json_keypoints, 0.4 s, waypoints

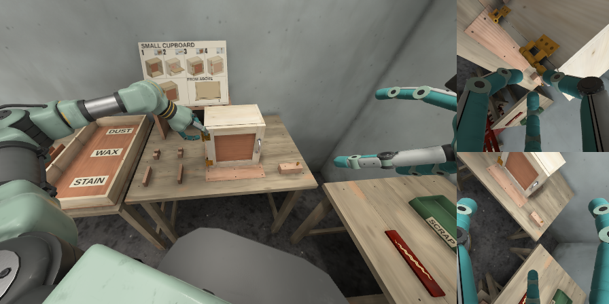R 373 -150 482, 58 46 -67, 70 -70 12, 142, tips 0 -82 147, 71 41 147, -71 41 147. L 546 294 261, 46 -39 -80, 87 38 31, 30, tips 0 23 147, 20 -12 147, -20 -11 147. Base. Head 19 45. Camera 100 25 663, 66 23 -71, 32 -95 0
{"right": {"points": [303.3, -205.8, 562.1, 316.4, -93.4, 471.8, 429.8, -207.6, 491.7], "thumb": [0.0, -81.8, 146.7], "index": [70.7, 40.8, 146.7], "middle": [-70.7, 40.8, 146.7]}, "left": {"points": [490.6, 340.6, 356.6, 567.5, 303.2, 268.8, 524.0, 284.0, 253.2], "thumb": [0.0, 23.2, 146.5], "index": [20.2, -11.6, 146.9], "middle": [-19.7, -11.2, 147.0]}, "base": [0.0, 0.0, 0.000], "head": [0.327, 0.790]}

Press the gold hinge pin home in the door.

{"right": {"points": [303.1, -205.3, 562.4, 316.3, -92.9, 472.0, 429.6, -207.1, 492.0]}, "left": {"points": [490.8, 340.6, 338.9, 564.9, 302.5, 249.2, 522.0, 284.3, 234.8], "thumb": [0.0, 21.9, 146.7], "index": [19.4, -11.4, 147.0], "middle": [-19.8, -11.2, 147.0]}, "base": [0.1, -0.1, 0.000]}
